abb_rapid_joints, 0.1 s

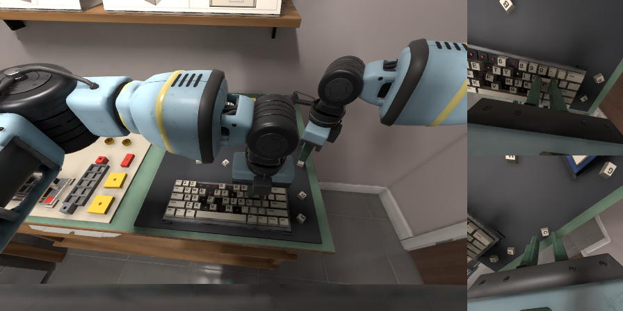R joints 136 40 -109 103 99 -79 0, 518 -200 58, -1 0 -100, 86 -51 -1, 25. L joints 125 5 -94 103 92 -86 -87, 399 -54 55, 0 0 -100, -9 -100 0, 17. Torso joints 335. Base. Head 0 51. Camera 213 0 429, 62 0 -78, 0 -100 0
T_ROB_R: MoveAbsJ [135.8,40.5,-108.6,102.8,98.8,-78.8,0.3], vmax, fine, tool0;
T_ROB_R: g_MoveTo 25.3;
T_ROB_L: MoveAbsJ [124.8,5.4,-93.5,103.3,91.9,-86.3,-87.2], vmax, fine, tool0;
T_ROB_L: g_MoveTo 17.3;
Set_torso [335.0];
Set_base [0.0,0.0,0.0];
Set_head [0.1,51.4];

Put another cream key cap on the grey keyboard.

T_ROB_R: MoveAbsJ [134.2,40.6,-109.1,103.0,97.2,-77.5,0.6], vmax, fine, tool0;
T_ROB_L: MoveAbsJ [124.5,5.3,-93.8,103.3,91.5,-86.1,-87.7], vmax, fine, tool0;
T_ROB_L: g_MoveTo 13.4;
